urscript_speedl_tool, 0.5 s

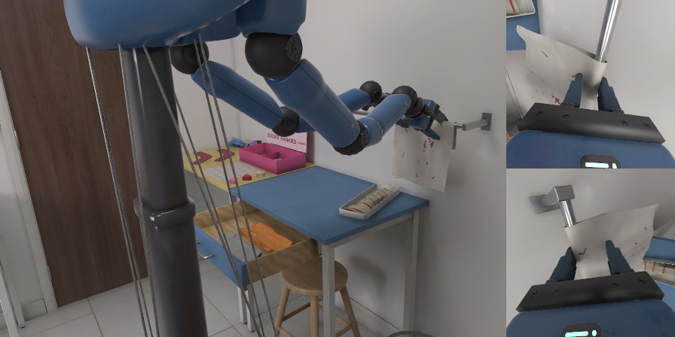R 609 314 1377, 70 56 43, -48 83 -29, 55. L 542 304 1499, 71 56 43, 47 -83 29, 30. Base. Camera 1431, -2 29 96, 100 7 0

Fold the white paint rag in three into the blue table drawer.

speedl(in_tool([0.000, 0.000, 0.000, 0.00, 0.00, 0.00]), a=5) # right
rq_move(109) # right
speedl(in_tool([-0.002, 0.016, 0.000, 0.01, 0.00, 0.01]), a=5) # left
rq_move(188) # left
set_base([0.000, 0.000, 0.000])
